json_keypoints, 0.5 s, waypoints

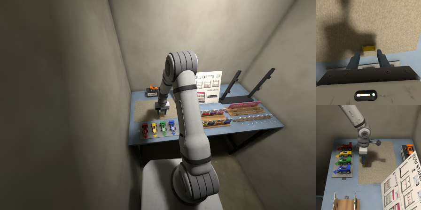R 554 84 850, -2 1 -100, 1 -100 -1, 47. Base. Head -3 48. Camera 4 146 1563, 67 -3 -74, -5 -100 0
{"arm": {"points": [556.2, 83.5, 969.5, 553.7, 117.7, 849.7, 554.4, 50.5, 849.4]}, "base": [0.0, 0.0, 0.000], "head": [-0.052, 0.831]}

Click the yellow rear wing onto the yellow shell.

{"arm": {"points": [557.8, 82.2, 942.8, 556.0, 116.1, 822.9, 556.8, 48.9, 822.7]}, "base": [0.1, 0.0, 0.000]}
